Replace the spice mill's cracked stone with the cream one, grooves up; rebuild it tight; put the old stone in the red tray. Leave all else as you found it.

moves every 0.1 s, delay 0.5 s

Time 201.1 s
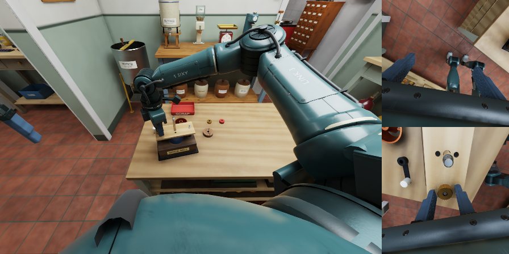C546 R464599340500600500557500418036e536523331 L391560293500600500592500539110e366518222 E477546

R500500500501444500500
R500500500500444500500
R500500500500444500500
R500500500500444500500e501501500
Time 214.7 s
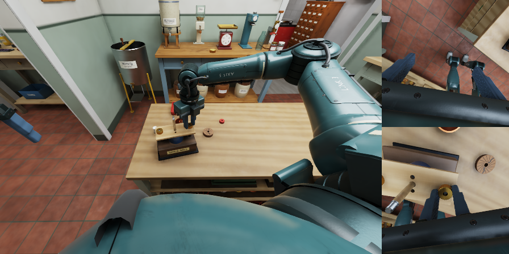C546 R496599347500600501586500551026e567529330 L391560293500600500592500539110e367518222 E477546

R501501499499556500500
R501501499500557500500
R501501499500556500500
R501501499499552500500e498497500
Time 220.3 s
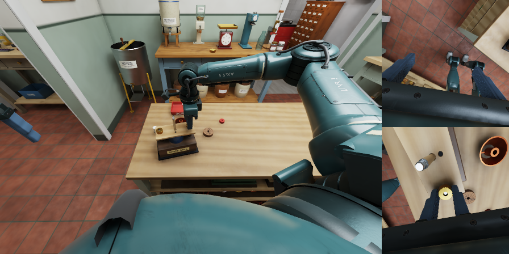C546 R495598347500600500499500600025e568530330 L391560293500600500592500539110e367518222 E477546

R501500499499556500500
R501500499499556500500e498496500
R501500499499556500500
R501500499499556500500
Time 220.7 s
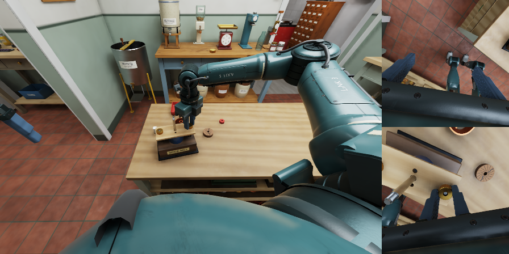C546 R496599347499600501574500568025e568530330 L391560293500600500592500539110e367518222 E477546

R501500499500556500500
R501500499500556500500e500494499
R501500499499557500500
R501500499499556500500
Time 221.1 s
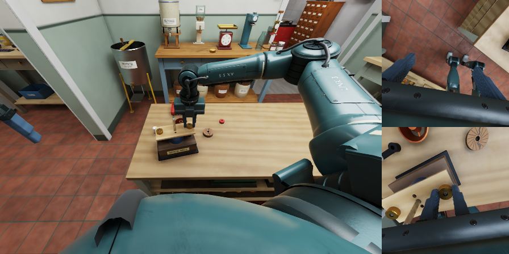C546 R496599347500600500600500501025e567529330 L391560293500600500592500539110e367518222 E477546

R500500499499552500500
R500500499499533499500
R500500499499512500500
hold
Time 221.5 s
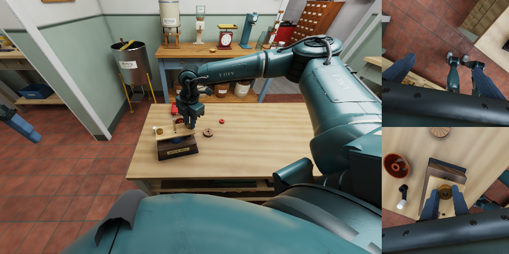C546 R496599347500600501568501427025e567527330 L391560293500600500592500539110e367518222 E477546

R500500499500500500500
hold
hold
R500500499500477500511
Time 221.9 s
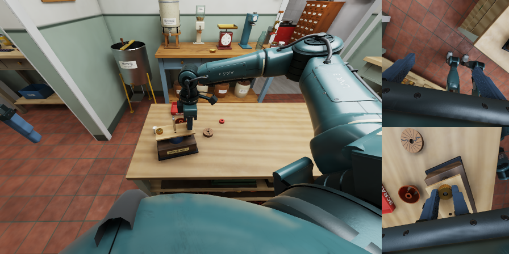C546 R496599347500600500505500400025e567527330 L391560293500600500592500539110e367518222 E477546

R500500499500454500500
R500500500500444500500e500501500
R500500501500443500500
R500500501500443500500
R501500500501443500500
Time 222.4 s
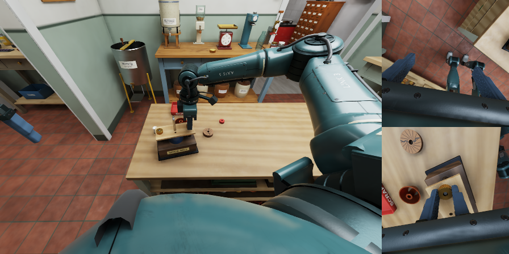C546 R496599347500600500507500400025e567527330 L391560293500600500592500539110e367518222 E477546

R500500500501444500500
R500500500500443500500e500499500
R500500500500444500500
R500500500501444500500
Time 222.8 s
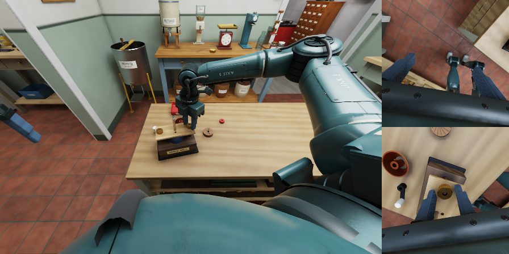C546 R496599347500600500570500429036e567527330 L391560293500600500592500539110e367518222 E477546

R500501500501444500500
R499500500500444500500
R500500500500443500500
R500500500500443500500e500501500
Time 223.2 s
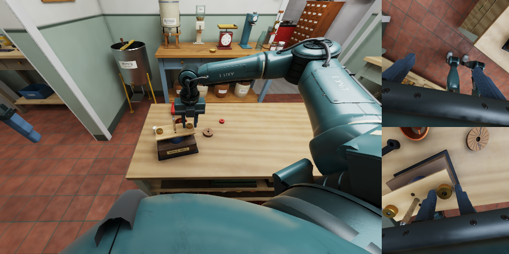C546 R496599347500600500599500515036e567529330 L391560293500600500592500539110e367518222 E477546

R500500500500443500500
R500499500500444500500
R500500500500444500500e500500500
R500500500501444500500
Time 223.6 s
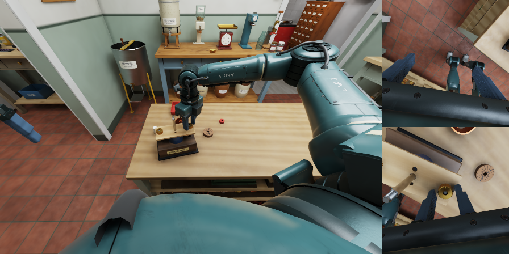C546 R496599347500600500556500583036e568530330 L391560293500600500592500539110e367518222 E477546

R500500500501444500500
R500500500500443500500
R500500500500444500500
R500500501500444500500e500499500
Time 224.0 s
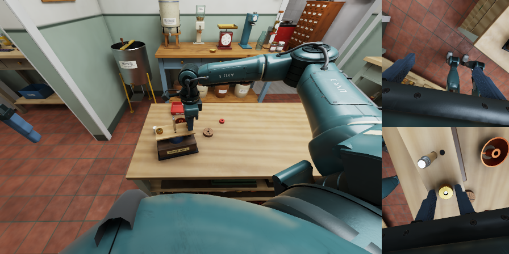C546 R496599347500600500475500597036e568531330 L391560293500600500592500539110e367518222 E477546

R500500500500443500500
R500500500500444500500
R500500500501444500500
R500500500501444500500
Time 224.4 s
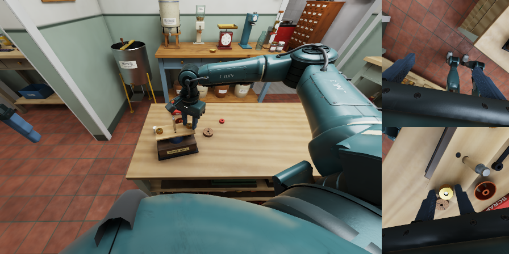C546 R496599347500600500412500547036e568532330 L391560293500600500592500539110e367518222 E477546

R500500500500444499500e500498500
R500500500500451499464
R500500500500489500500
R500501500500531500500
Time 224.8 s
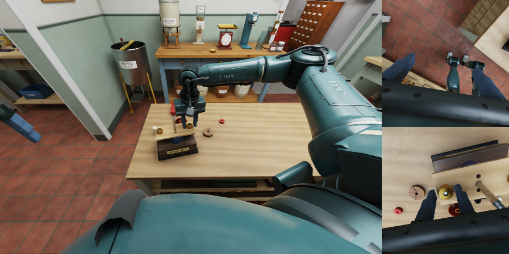C546 R496599347500600500406500466036e568532330 L391560293500600500592500539110e367518222 E477546

R500500500500552500500
R500500500500557500500
R500500500500557500500e499497500
R500500500500557500500
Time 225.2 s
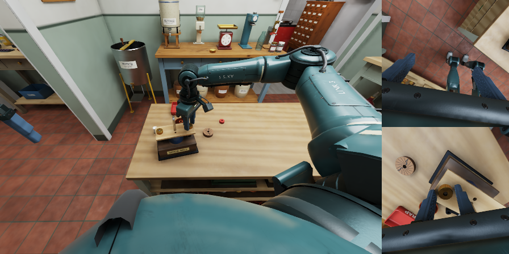C546 R496599347500600500451500413032e568533330 L391560293500600500592500539110e367518222 E477546

R501500500500557500500
R501500500500557500500e499498500
R501500500500556500500
R501500500500556501500
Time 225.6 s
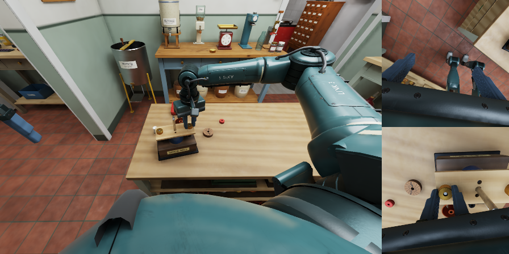C546 R496599347500600500405500469024e568533330 L391560293500600500592500539110e367518222 E477546

R501500500500556501500e502496499
R502500500500556500500
R502500500500556500500
R502500500499556500500
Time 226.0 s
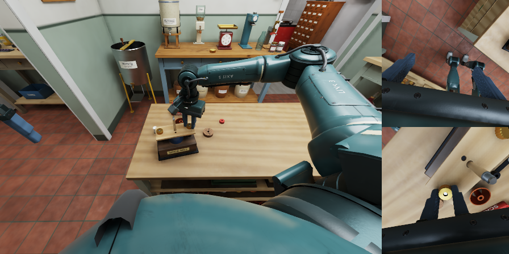C546 R496599347500600500413500550024e568532330 L391560293500600500592500539110e367518222 E477546

R502500499499557500500
R502500499499557500500e498496500
R502500499499556500500
R502500499499557500500
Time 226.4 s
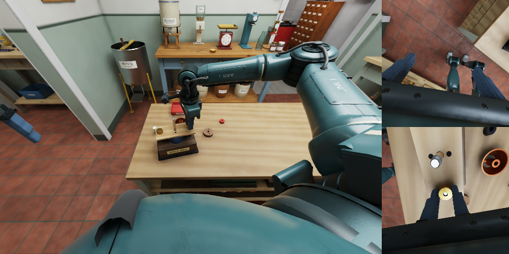C546 R495599347500600500478500598024e568531330 L391560293500600500592500539110e367518222 E477546

R502500499499557500500
R502500499499556500500
R501500498499556500500e498497500
R501500498499556500500
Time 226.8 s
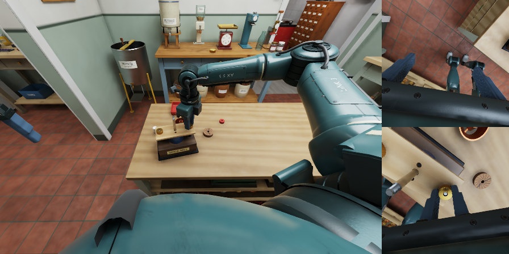C546 R495599347500600501549500587024e568530330 L391560293500600500592500539110e367518222 E477546

R501500498499557501500
R501500498499556501500e501495499
R501500498499556501500
R500500499499556500500
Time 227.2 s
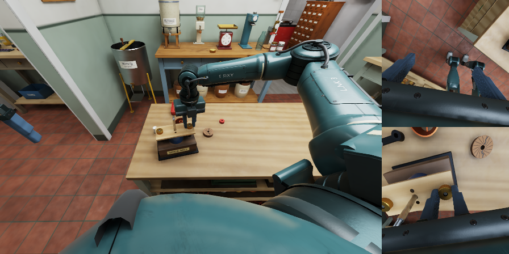C546 R496599347500600501599500512024e567530330 L391560293500600500592500539110e367518222 E477546

R500500499499556500500
R500500499499553500500
R500500499499533500500
hold
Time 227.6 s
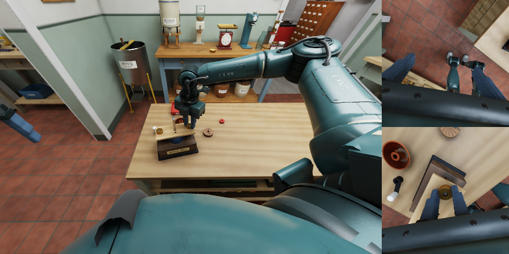C546 R496599347500600501575500434024e567528330 L391560293500600500592500539110e367518222 E477546

hold
hold
hold
hold
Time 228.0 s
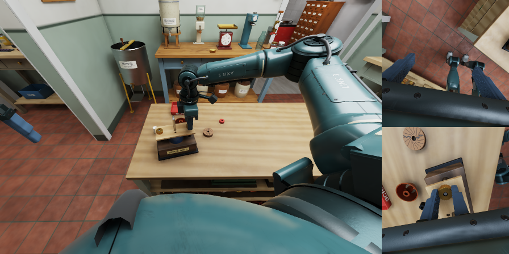C546 R496599347500600501508501400024e567527330 L391560293500600500592500539110e367518222 E477546

R500500498
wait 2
R500500498500477500512e500500500
R500500498500454500500
R500500500499445500500
R500500501499444500500e501502500
R500500501500444500500
R500500500501443500500
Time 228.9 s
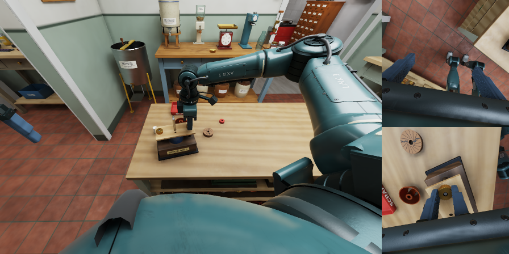C546 R496599347500600501508501400025e567527330 L391560293500600500592500539110e367518222 E477546

R500500500500444500500
R500500500500444500500e501500500
R500500500500444500500
R500500500500444500500
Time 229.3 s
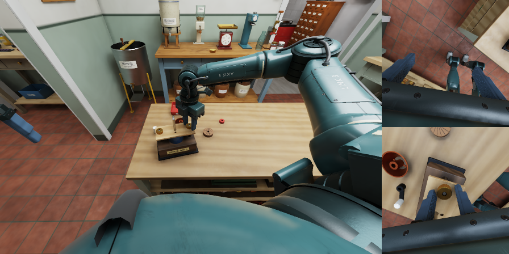C546 R496599346500600500578500437036e567528330 L391560293500600500592500539110e366518222 E477546

R500500500500443500500
R500500500500444500500
R500500499500443500500e500501500
R500500500500444500500
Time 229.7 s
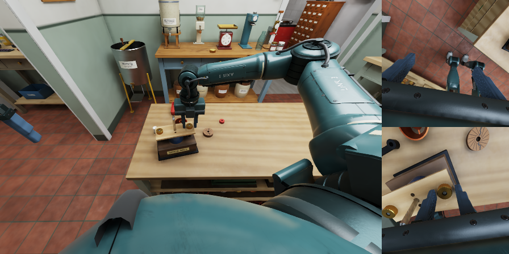C546 R496599346500600500600500505036e567529330 L391560293500600500592500539110e366518222 E477546

R500500500500444500500
R500500500500452500464
R500500500500490501500e500499500
R500500500500532501500
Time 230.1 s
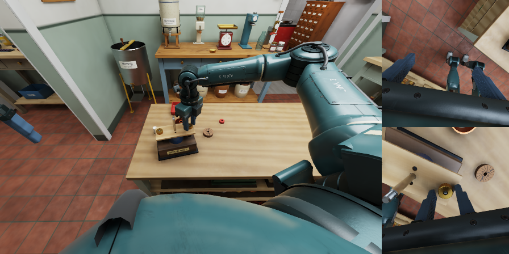C546 R496599346500600500555500584036e567531330 L391560293500600500592500539110e366518222 E477546

R500500500500552500500
R500500498500557500500e498498500
R500500499499557500500
R501500499499557500500
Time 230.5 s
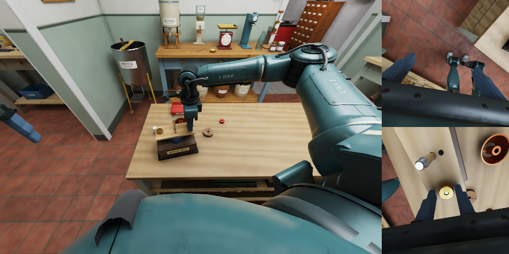C546 R496599346500600500487500599032e567531330 L391560293500600500592500539110e366518222 E477546

R501500499499558500500e498496500
R501500499499557500500
R501500499499557500500
R501500499499557500500
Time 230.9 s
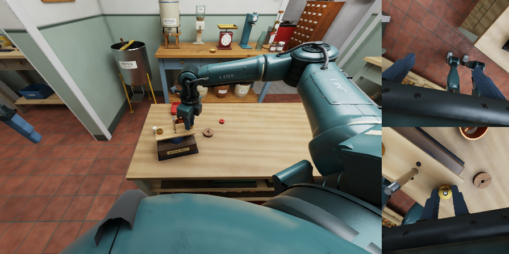C546 R496599347500600501557500582024e568530330 L390560293500600500592500539110e366518222 E477546

R501500499499557500500e501495499
R501500499500557500500
R501500499500558500500
R502500500500555500500
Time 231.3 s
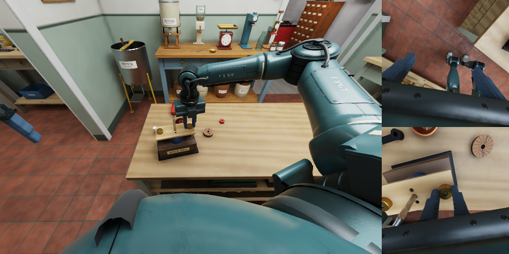C546 R496599347500600500599500513024e567529330 L391560293500600500592500539110e367518222 E477546

R503500500499535500500
R503501499499514500500
R502501499
hold
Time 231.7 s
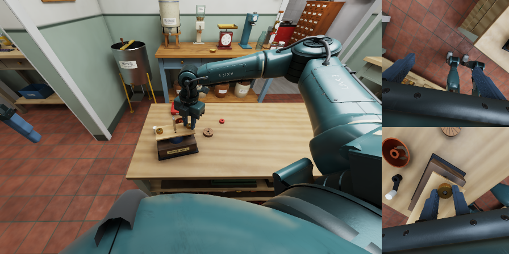C546 R495599346500600501577500436027e567528330 L391560293500600500592500539110e367518222 E477546

R502501499500504499500
R502501499500523499500
R502501499499541500500e499497500
R502500499499533500500
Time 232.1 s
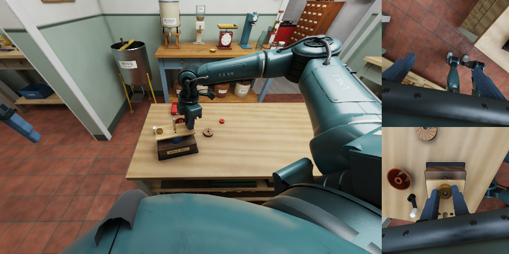C546 R495599347499600500544501410025e567528330 L391560293500600500592500539110e367518222 E477546

hold
hold
hold
R500500498500501500512
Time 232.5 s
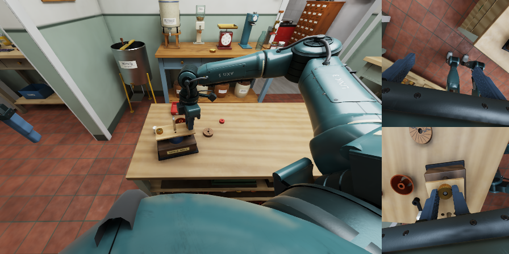C546 R496599347500600501525501403026e567527330 L391560293500600500592500539110e367518222 E477546

hold
hold
hold
hold
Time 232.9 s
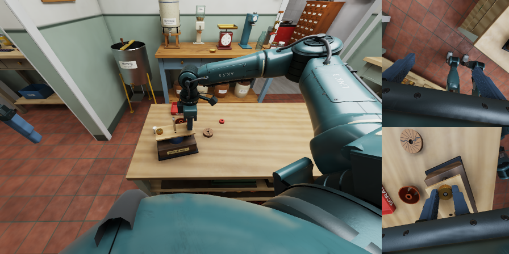C546 R496600347500600500505500400026e567527330 L391561293500600500592500539110e367518222 E477546

hold
hold
R500491501
R499483503500498500500
R494480515500493500500
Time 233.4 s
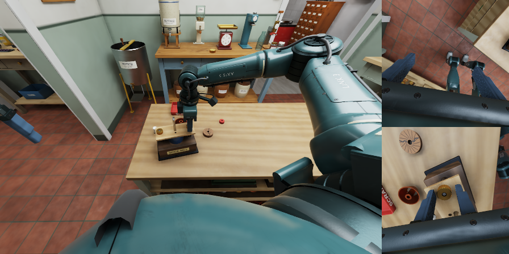C546 R496600346500600501504501400038e567527330 L391561293500600500592500539110e366518222 E477546

R489484530500487500493
R484495542500485500500
R482508548500486500500
R482518547500486500500
R483527544501485500500
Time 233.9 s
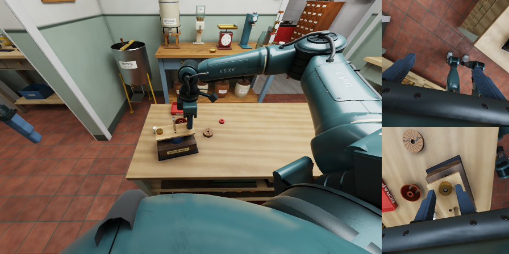C546 R495595348500600500506500400038e567526330 L390560293500600500592500539110e366518222 E477546

R487537535501485500500
R491543525501486500500
R495538514501489500500
R498527506501492500500
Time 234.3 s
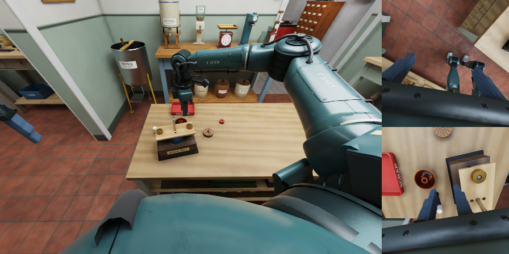C546 R489594366500600500527500404031e557527332 L391560293500600500592500539110e366518222 E477546

R500514501
R500505500
hold
hold
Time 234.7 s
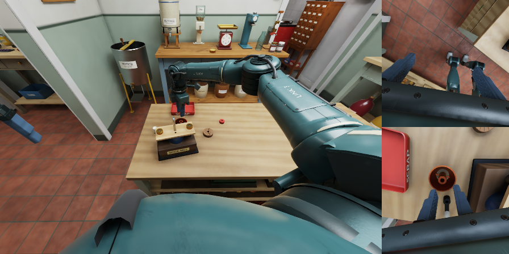C546 R484610379500600499546499411031e542538333 L391561293500600500592500539110e367518222 E477546

R500510500
R500519500
R500524500
R499521501
R500514500
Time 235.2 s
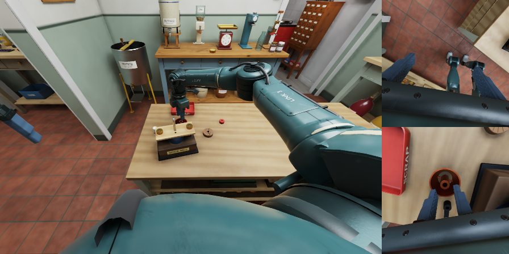C546 R484615380500600500551500414031e540542333 L391560293500600500592500539110e366518222 E477546

R500506500
hold
hold
R500500500500500500479
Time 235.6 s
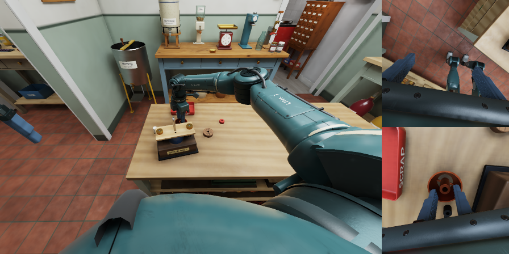C546 R484621380500600500551500414031e538546333 L391561293500600500592500539110e366518222 E477546

hold
hold
hold
hold
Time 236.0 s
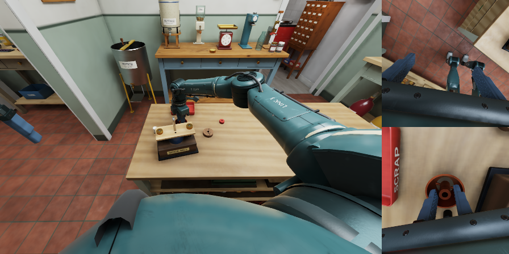C546 R484625380500600500551500414031e537548333 L391561293500600500592500539110e366518222 E477546

hold
hold
hold
R500490500500498500500
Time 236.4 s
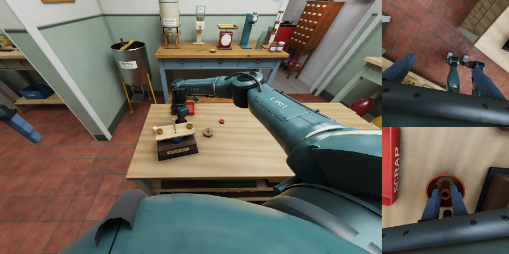C546 R484625380500600500551500414021e537548333 L391561293500600500592500539110e366518222 E477546

R500479500500495500500
R499463499500486500500
R499452496500477500500
R499445490500472500500
R499446483500471500500e515469500
R498449477500471500500e515469498
R498452471500471500500
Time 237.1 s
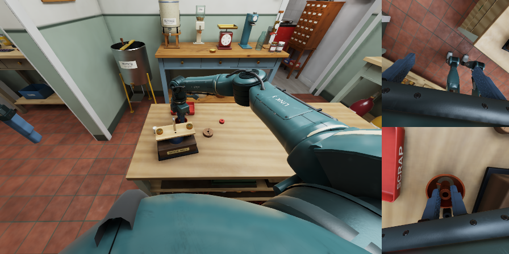C546 R484621380500600500554500416021e539546333 L391561293500600500592500539110e366518222 E477546

R497455466499471500500
R497458462499471499500
R496460460500472500500
R496463460500471500500
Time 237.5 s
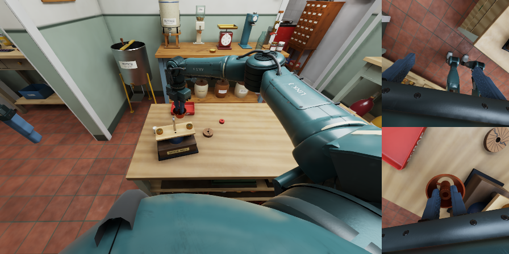C546 R483599376500600500581500442021e544534333 L390560293500600500592500539110e366518222 E477546

R497473462499467500500
R497486465499465500500
R498502477500472500500
R498512490500482500500
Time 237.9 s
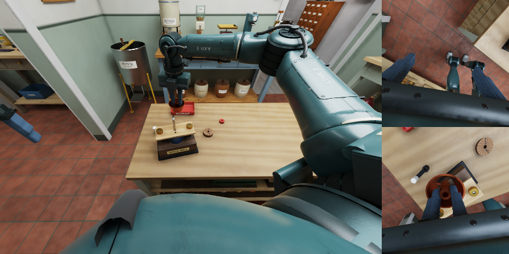C546 R482580362500600500598500482021e550523332 L390560293500600500592500539110e366518222 E477546

R499511497499491500500
hold
R500500500
hold
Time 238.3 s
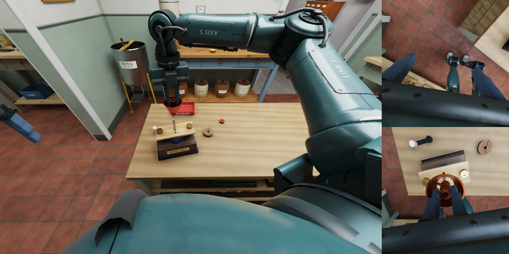C546 R481568346500600500596500529021e554518330 L391560293500600500592500539110e367518222 E477546

hold
hold
hold
R500500501
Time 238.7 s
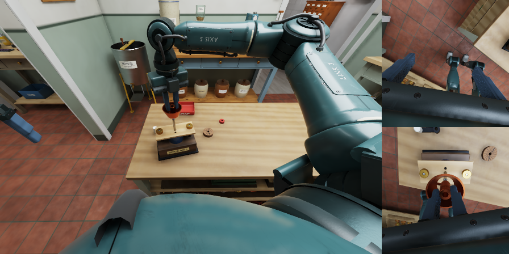C546 R480572343500600500589500545021e554520331 L391560293500600500592500539110e367518222 E477546

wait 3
R499505500
R499510499
R499514499
R500517500
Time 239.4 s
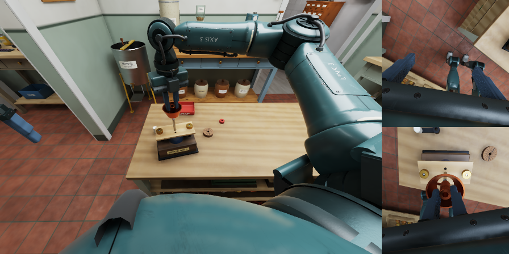C546 R480572343500600500589500545021e554520331 L391560293500600500592500539110e367518222 E477546

R501525501
R500533500e500510502
R500534500e499511502
R500528500
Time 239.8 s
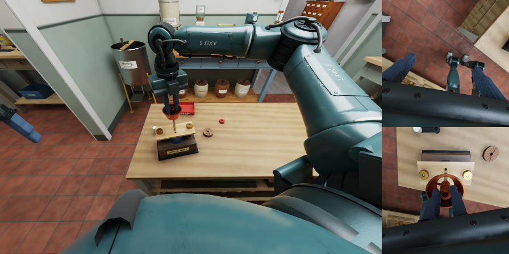C546 R480574343500600500589500545021e554521331 L391560293500600500592500539110e367518222 E477546

R500518500
R500511499
R500505500
hold
